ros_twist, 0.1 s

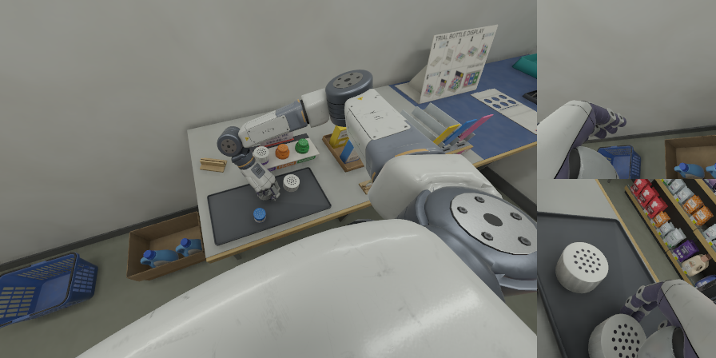R 410 -161 31, 0 0 -100, -88 -47 0, 64, tips 15 8 125, 23 86 126, 6 87 125, -10 40 65, -21 39 59. L 420 306 451, 0 0 -100, -93 -36 0, 96, tips 15 12 123, 21 -106 124, 4 -106 125, -13 -107 122, -28 -104 102. Base. Head -26 57. Camera 113 -31 601, 49 -24 -84, -44 -90 0

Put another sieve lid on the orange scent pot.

right_twist: {linear: {x: 0.000, y: 0.000, z: 0.000}, angular: {x: 0.00, y: 0.00, z: 0.00}}
right_gripper: {position: 0.039}
right_thumb: {thumb_x: -0.003, thumb_y: -0.017, thumb_z: 0.000}
right_index: {index_x: 0.000, index_y: 0.000, index_z: 0.000}
right_middle: {middle_x: 0.000, middle_y: -0.013, middle_z: 0.001}
right_ring: {ring_x: 0.000, ring_y: 0.000, ring_z: 0.000}
right_little: {little_x: 0.000, little_y: 0.000, little_z: 0.000}
left_twist: {linear: {x: 0.000, y: 0.000, z: 0.000}, angular: {x: 0.00, y: 0.00, z: 0.00}}
left_gripper: {position: 0.096}
left_thumb: {thumb_x: 0.000, thumb_y: 0.000, thumb_z: 0.000}
left_index: {index_x: 0.000, index_y: 0.000, index_z: 0.000}
left_middle: {middle_x: 0.000, middle_y: 0.000, middle_z: 0.000}
left_ring: {ring_x: 0.000, ring_y: 0.000, ring_z: 0.000}
left_little: {little_x: 0.000, little_y: 0.000, little_z: 0.000}
cmd_vel: {linear: {x: 0.000, y: 0.000}, angular: {z: 0.00}}
head: {pan: 0.00, tilt: 0.00}
